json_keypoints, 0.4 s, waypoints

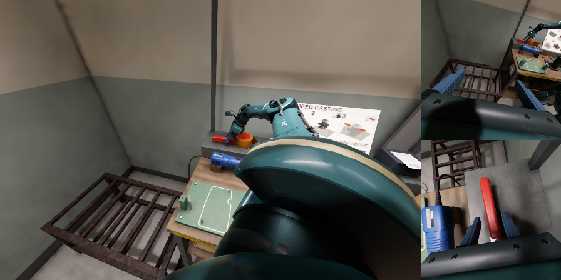R 416 -693 126, 42 19 -89, 41 -91 0, 45. L 526 324 353, 30 -86 -42, -95 -32 -2, 110. Base. Head -53 35. Camera 82 -71 608, 49 -65 -58, -80 -60 0
{"right": {"points": [366.4, -715.0, 232.2, 403.2, -663.2, 125.4, 429.8, -722.3, 125.6]}, "left": {"points": [489.7, 426.3, 403.3, 464.2, 302.6, 351.6, 587.2, 344.7, 353.6]}, "base": [0.0, 0.0, 0.000], "head": [-0.929, 0.617]}

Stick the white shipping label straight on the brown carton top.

{"right": {"points": [347.6, -661.4, 312.3, 384.3, -609.4, 205.6, 411.1, -668.5, 205.7]}, "left": {"points": [489.0, 426.2, 403.5, 463.5, 302.5, 351.8, 586.5, 344.6, 353.8]}, "base": [-0.2, 0.2, 0.000], "head": [-0.928, 0.618]}
